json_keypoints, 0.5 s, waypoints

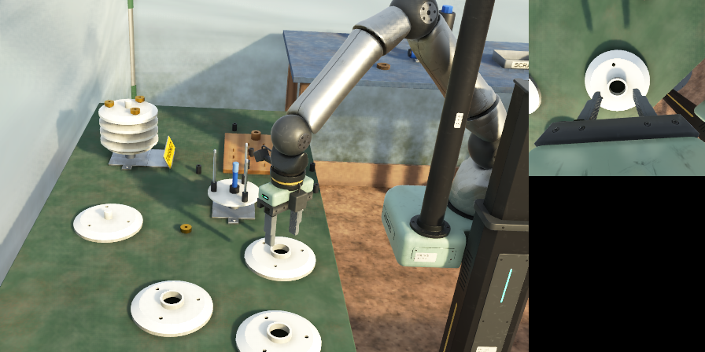R -161 491 65, 0 0 -100, 64 -76 0, 58. Base. Camera -1235 608 774, 88 -6 -47, -3 -100 6
{"arm": {"points": [-160.5, 490.3, 185.3, -185.5, 520.2, 65.4, -135.5, 460.8, 65.3]}, "base": [0.0, 0.0, 0.000]}

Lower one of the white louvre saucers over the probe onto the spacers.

{"arm": {"points": [-159.3, 489.6, 165.6, -184.4, 519.5, 45.7, -134.4, 460.1, 45.6]}, "base": [-0.1, 0.0, 0.000]}
